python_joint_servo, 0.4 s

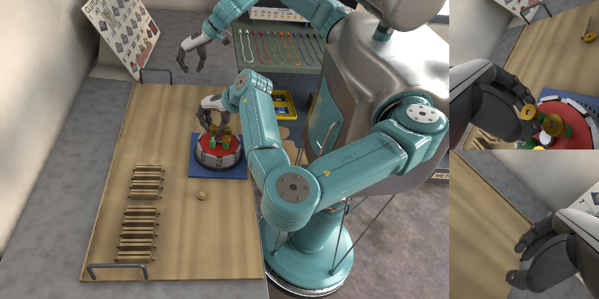R joints 114 61 -107 116 61 -64 64, 536 -271 969, 0 0 -100, 100 0 0, 26, tips 15 26 125, 24 68 125, 6 67 125. L joints 88 31 -79 120 54 -75 52, 467 20 961, 2 -1 -100, -80 60 -2, 20, tips 14 -28 125, 24 -63 126, 7 -63 126. Torso joints 263. Base. Camera 508 676 1552, -8 -69 -72, -100 4 8
right.servo_j([1.984, 1.070, -1.863, 2.033, 1.064, -1.111, 1.115])
right.gripper.move(0.026)
right.move_thumb(0.015, 0.026, 0.125)
right.move_index(0.024, 0.068, 0.125)
right.move_middle(0.006, 0.067, 0.125)
left.servo_j([1.542, 0.539, -1.387, 2.088, 0.949, -1.302, 0.915])
left.gripper.move(0.020)
left.move_thumb(0.014, -0.028, 0.125)
left.move_index(0.024, -0.063, 0.126)
left.move_middle(0.007, -0.063, 0.126)
torso.move(0.263)
base.move(0.000, 0.000, 0.000)

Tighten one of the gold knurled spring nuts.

right.servo_j([1.985, 1.071, -1.863, 2.033, 1.065, -1.110, 1.114])
right.move_thumb(0.014, 0.027, 0.125)
right.move_middle(0.006, 0.068, 0.125)
left.servo_j([1.544, 0.577, -1.359, 1.891, 1.429, -1.068, 0.017])
left.gripper.move(0.002)
left.move_thumb(0.017, -0.042, 0.121)
left.move_index(0.023, -0.058, 0.123)
left.move_middle(0.006, -0.059, 0.123)
